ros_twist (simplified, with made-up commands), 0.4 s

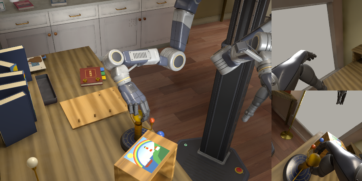R 499 -185 155, 4 13 -99, 26 96 13, 50, tips 15 14 125, 24 79 125, 6 79 125, -10 40 66, -21 39 59. L 582 242 388, 52 -5 -85, -58 -76 -31, 96, tips 15 12 123, 21 -106 124, 4 -106 125, -13 -107 122, -28 -104 102. Base. Camera 1170 270 847, -67 -47 -58, -58 82 1

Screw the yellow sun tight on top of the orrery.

right_twist: {linear: {x: -0.001, y: -0.004, z: 0.001}, angular: {x: 0.00, y: -0.01, z: 0.84}}
right_gripper: {position: 0.039}
right_thumb: {thumb_x: 0.000, thumb_y: 0.003, thumb_z: 0.000}
right_index: {index_x: 0.000, index_y: -0.014, index_z: 0.000}
right_middle: {middle_x: 0.000, middle_y: -0.012, middle_z: 0.000}
right_ring: {ring_x: 0.000, ring_y: 0.000, ring_z: 0.000}
right_little: {little_x: 0.000, little_y: 0.000, little_z: 0.000}
left_twist: {linear: {x: 0.000, y: -0.001, z: 0.000}, angular: {x: 0.00, y: 0.00, z: 0.00}}
left_gripper: {position: 0.096}
left_thumb: {thumb_x: 0.000, thumb_y: 0.000, thumb_z: 0.000}
left_index: {index_x: 0.000, index_y: 0.000, index_z: 0.000}
left_middle: {middle_x: 0.000, middle_y: 0.000, middle_z: 0.000}
left_ring: {ring_x: 0.000, ring_y: 0.000, ring_z: 0.000}
left_little: {little_x: 0.000, little_y: 0.000, little_z: 0.000}
cmd_vel: {linear: {x: 0.000, y: 0.000}, angular: {z: 0.000}}
